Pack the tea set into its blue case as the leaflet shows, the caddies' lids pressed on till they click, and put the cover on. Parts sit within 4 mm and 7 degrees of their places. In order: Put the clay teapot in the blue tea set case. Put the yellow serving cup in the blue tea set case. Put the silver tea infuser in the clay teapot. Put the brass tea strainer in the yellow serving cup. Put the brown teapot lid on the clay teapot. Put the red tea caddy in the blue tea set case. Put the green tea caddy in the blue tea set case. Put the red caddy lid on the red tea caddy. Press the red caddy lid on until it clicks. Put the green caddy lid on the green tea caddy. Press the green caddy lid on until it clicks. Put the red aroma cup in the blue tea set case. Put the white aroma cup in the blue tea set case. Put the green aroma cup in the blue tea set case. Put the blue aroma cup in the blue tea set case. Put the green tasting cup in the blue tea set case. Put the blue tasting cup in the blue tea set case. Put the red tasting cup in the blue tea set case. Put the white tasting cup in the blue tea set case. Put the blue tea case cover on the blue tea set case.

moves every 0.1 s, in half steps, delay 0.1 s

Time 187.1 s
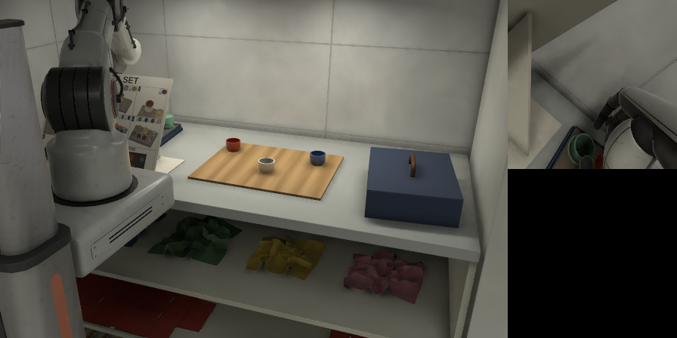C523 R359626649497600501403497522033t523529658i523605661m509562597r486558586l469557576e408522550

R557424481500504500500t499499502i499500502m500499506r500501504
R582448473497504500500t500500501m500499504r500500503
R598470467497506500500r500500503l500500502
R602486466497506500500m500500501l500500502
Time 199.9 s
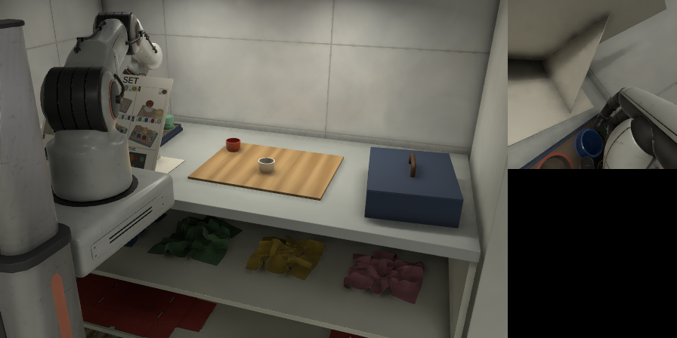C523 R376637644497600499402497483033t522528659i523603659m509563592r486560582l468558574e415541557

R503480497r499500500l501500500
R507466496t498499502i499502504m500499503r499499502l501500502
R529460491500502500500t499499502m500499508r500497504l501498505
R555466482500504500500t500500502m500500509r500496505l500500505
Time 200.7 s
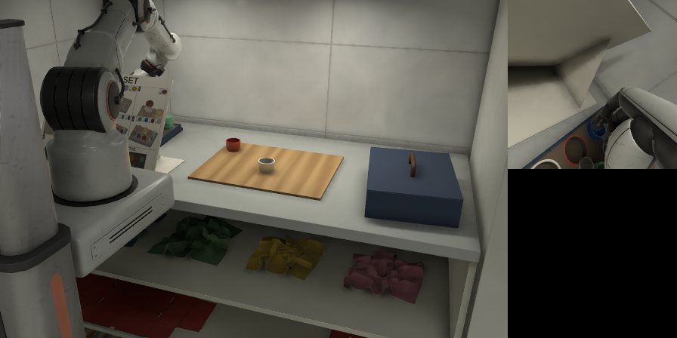C523 R398628639497600500401497489034t522528662i522605663m509562604r486556590l470555583e425525552

R602498475499512498500r500500503
R603496473499512498500r500501502
R603496473499512498500r500501502
R602496475499514498500
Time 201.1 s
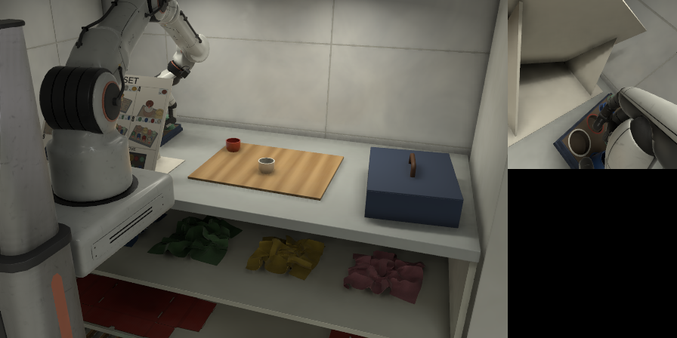C523 R423627633497600500400497500034t522528662i522605663m509562605r486557593l469555584e436519548

R603498473499514498500
R603498473500512500500
R603498473499512498500
R603496473499514498500
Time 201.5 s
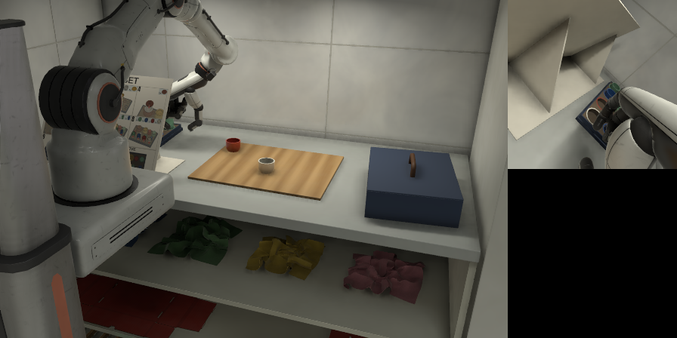C523 R442627628497600501400497509034t522528662i522605663m509562605r486557593l469555584e446516544

R602496475499512498500
R600498476499510498500
R599498474499510498500
R594498476499510498500
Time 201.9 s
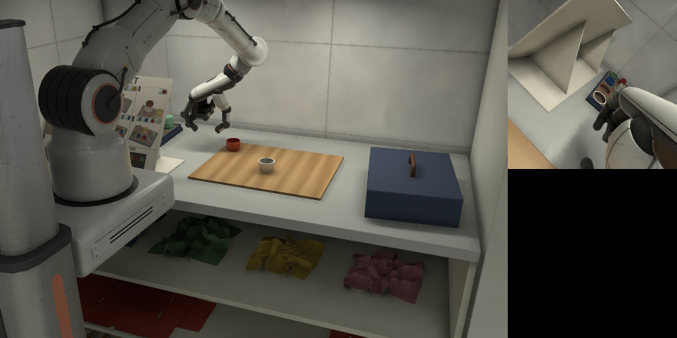C523 R464627623496600501402496518034t522528662i522605663m509562605r486557593l469555584e456518540

R581500479499508498500
R567502483
R545508488500502497500
R523512493
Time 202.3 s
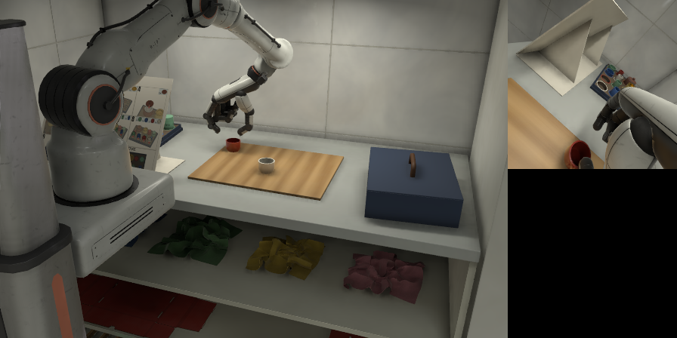C523 R479628619497600501402496522034t522528662i522605663m509562605r486557593l469555584e463522538

R509508495
hold
R499498498500500500500
hold
hold
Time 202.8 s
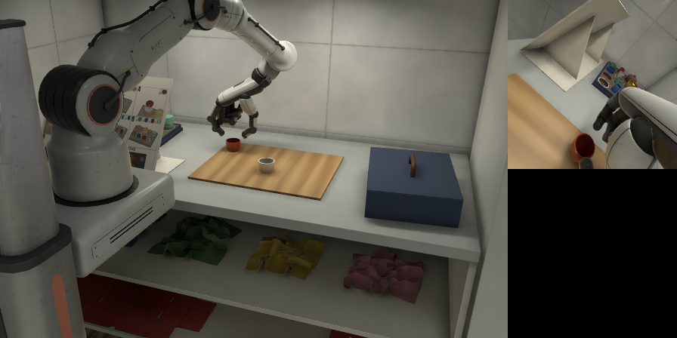C523 R481629619497600501403497522034t522528662i522605663m509562605r486557593l469555584e464523538

hold
hold
hold
R497498500
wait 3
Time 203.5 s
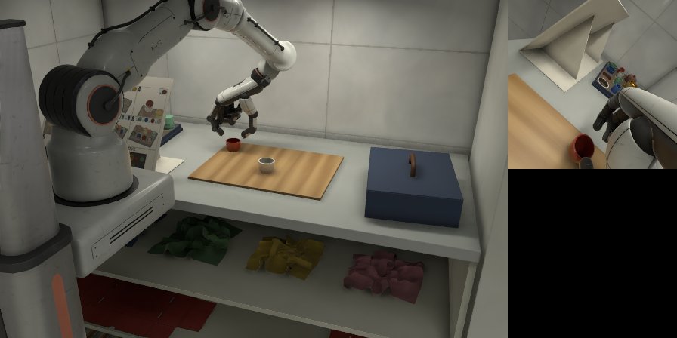C523 R480629619497600500402497522034t522528662i522605663m509562605r486557593l469555584e464523538

R500506497
R500516494
R500526494
R500526497t501502496i501498495
R499522498t502505493i502496493
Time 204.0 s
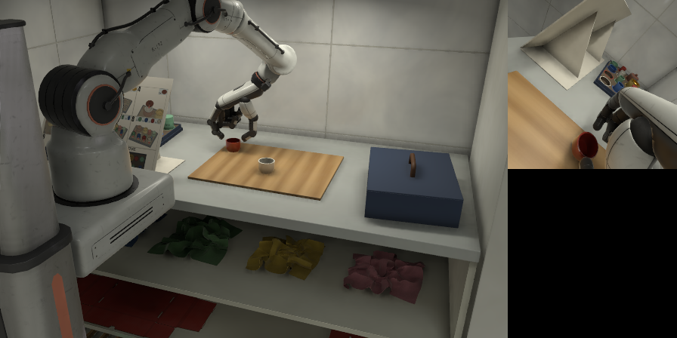C523 R480633619497600500402497522034t522528661i522605663m509562605r486557593l469555584e465525539

R499516498i501496494
Rt501503497i501496498
Rt500502499i500496499
Rt500502500i501495500
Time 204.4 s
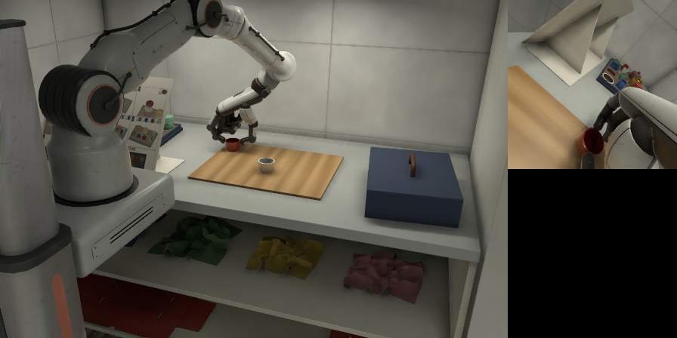C523 R480636619497600500403497522026t523533655i524599656m509562605r486557593l469555584e465526539

Rt499499502i500499499
Rt500501502i501498499m500500497r500501497l501501498
Rt500503501i500498499m500500495r500500496l501501496
R499496498t501504498i500497499r500500496
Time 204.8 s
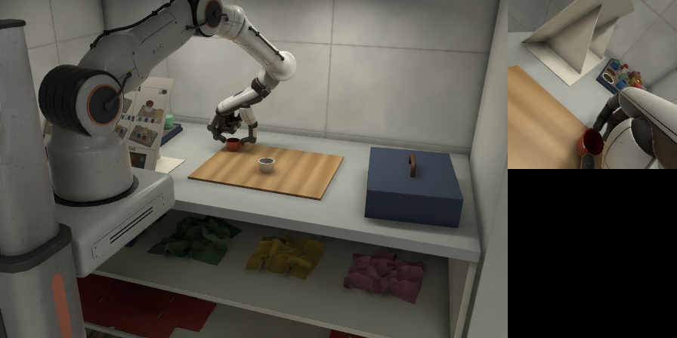C523 R480636619497600501403497522026t523533657i524598656m509562602r486557591l470556582e465526539

R499484498m500500495r500500496l501501496
R494470500m500500496r500500496l501501497
R468468506500498500500t501504498i501495500m500500496r500501496l500501497
R437480512500494500500m500500496r500501496l500501497
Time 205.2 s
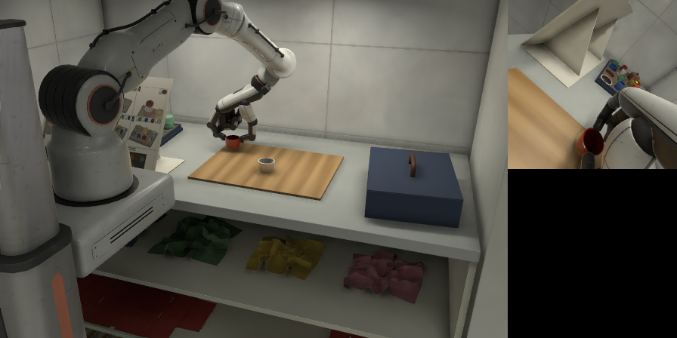C523 R479632619497600501402497522025t523533655i524597656m509562597r486557587l470557578e463523539

R413490518500490500500m500500496l500501497
R400492518500488500500m500501497r499501497l500501497
R395494521500486500500
R395496521500486500500t500504499m500501499r499502499
